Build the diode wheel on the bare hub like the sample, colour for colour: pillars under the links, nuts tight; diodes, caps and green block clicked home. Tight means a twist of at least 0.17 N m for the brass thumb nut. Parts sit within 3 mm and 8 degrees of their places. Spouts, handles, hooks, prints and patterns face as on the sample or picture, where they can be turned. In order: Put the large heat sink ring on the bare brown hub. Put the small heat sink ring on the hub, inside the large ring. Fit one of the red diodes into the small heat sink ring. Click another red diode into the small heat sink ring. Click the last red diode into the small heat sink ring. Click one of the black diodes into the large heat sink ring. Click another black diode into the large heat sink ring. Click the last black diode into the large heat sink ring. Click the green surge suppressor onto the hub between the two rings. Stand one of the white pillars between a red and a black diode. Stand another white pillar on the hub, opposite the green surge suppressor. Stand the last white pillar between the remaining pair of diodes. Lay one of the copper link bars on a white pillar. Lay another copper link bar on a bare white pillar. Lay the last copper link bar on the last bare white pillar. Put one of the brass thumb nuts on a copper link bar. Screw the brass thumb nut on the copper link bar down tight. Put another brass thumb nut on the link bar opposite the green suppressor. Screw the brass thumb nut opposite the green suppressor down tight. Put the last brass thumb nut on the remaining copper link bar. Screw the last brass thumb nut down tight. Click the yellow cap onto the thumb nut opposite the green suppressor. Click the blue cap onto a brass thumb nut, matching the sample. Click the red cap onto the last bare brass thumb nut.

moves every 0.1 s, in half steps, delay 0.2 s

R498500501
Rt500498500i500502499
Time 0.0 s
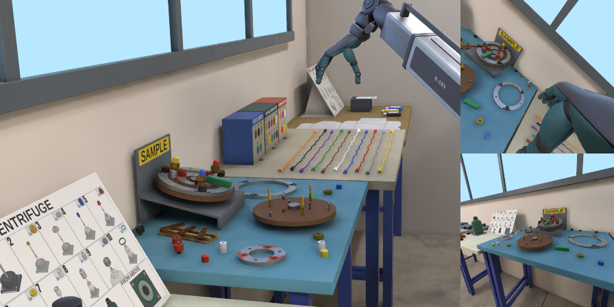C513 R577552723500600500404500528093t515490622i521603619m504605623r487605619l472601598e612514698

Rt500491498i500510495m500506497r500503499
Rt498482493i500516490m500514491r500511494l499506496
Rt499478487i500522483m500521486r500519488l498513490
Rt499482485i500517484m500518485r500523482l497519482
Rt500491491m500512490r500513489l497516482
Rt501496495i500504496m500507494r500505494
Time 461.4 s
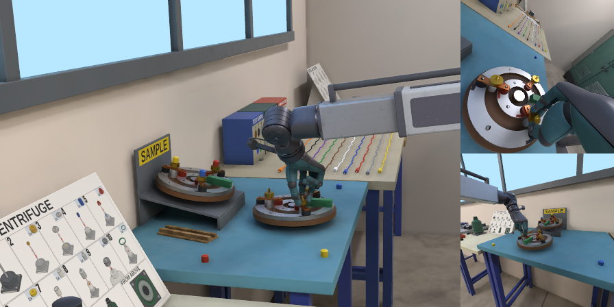C513 R539614630500600499565501576015t514532622i524561623m506564622r492529564l483531556e547562599

Rt499500500i500501500m500501500r500500501
R499500503500498500500t500499500r499500500
R498500501500496500500i500501500m500501500r500500499
R500500500500492500500t501500500i500501500r500500499
R500500500500488500500t501499500i500502501m500501500
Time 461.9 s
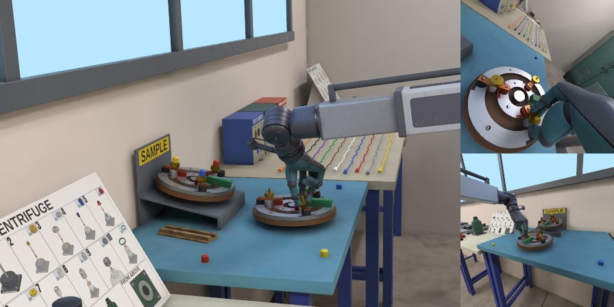C513 R539614630500600499564501577018t513530622i524563623m506565622r492529565l483531556e547561599

R499500503500476500500t501495499i500506500m500505500r500500501l500500502
R499500503500462500500t501495499i499507499m500508500r499501507l500499505
R500500500500438500500t501497500i499504500r499501506l499500507
R500500500500414500500m500502500l499501510
R501500502501400502500m500498501r500501503
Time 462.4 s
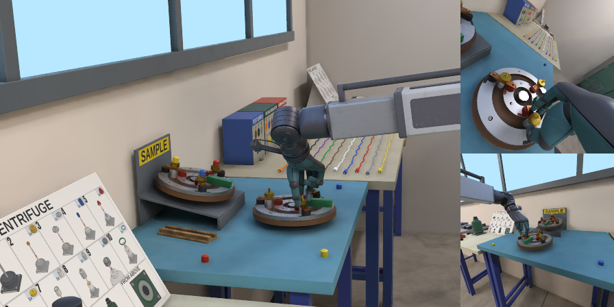C513 R538614630500600499548501588028t514527622i524568623m506570622r492529567l483531558e552561597

R500500500501396502500i500499500m500497501r500501503
R500500500501394502500m500497501r500501503
R501500502500394500500m500498500r500501503l500501502
R499500503499396503500t490500500m501499500l500501502
R496500499499400503500t487497501m504500500r500500502l500501502
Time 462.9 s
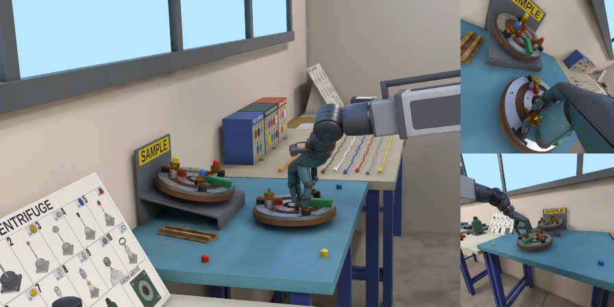C513 R539614630501600499452501588027t527527622i523569623m504570623r492531575l482531568e575561597

R491500497499400503500t494498500
R487500494499400503500t499499500m504504501l501500501
R496500499499400503500t501500500l501500501
R499498503498396501500m500501500
R499498503498394501500l500500501
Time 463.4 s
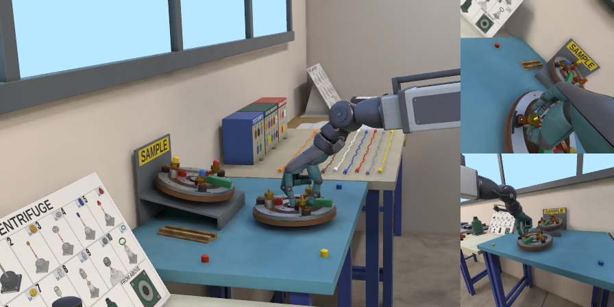C513 R539614630501600501401501513028t513526622i523569623m507569623r492531578l482532570e586561614

R499500503498394501500m499500500
R498500501497398499500
R498498501497408497500
R499498503497430497500
R499500503497464499500
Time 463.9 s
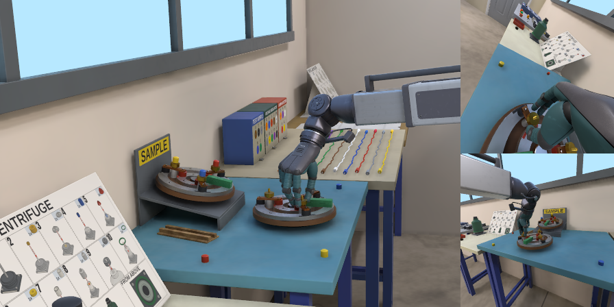C513 R538614630499600502433501426028t515526622i523569623m506569623r492531578l482532570e576561635

R500500500497490499500
hold
hold
R499504503t500503500i500495500m500497500
R499506503500498500500t500505500i500493500m500495500
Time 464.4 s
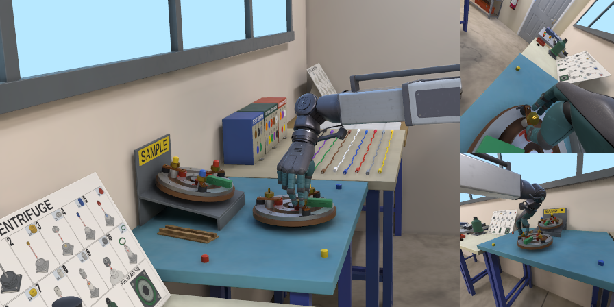C513 R539614630499600500452500412028t515526622i523569623m506569623r492531578l482532570e568561640

Rt500505500i500492499m500495500
Rt500505500i500498500m500495500
Rt500499500m500495500
Rt500499500m500495500
Rt501508498i499494499m500497499
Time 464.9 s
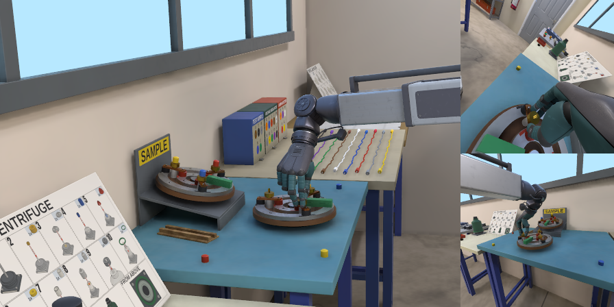C513 R539614630499600500453500412019t515530623i524565623m506563623r492531578l482532570e568562641

R500500500499504498500t502521493i498488498m500492496r500499496l501500497
R500500500499512498500t503528488i498485496m499488493l502499496
R498500501500520500500m499488494r500499496
R498500501500528500500t504527488i498485495m499488494r500499496l502499496
R498500501500532500500t505528488i497485496r500499496l501499496
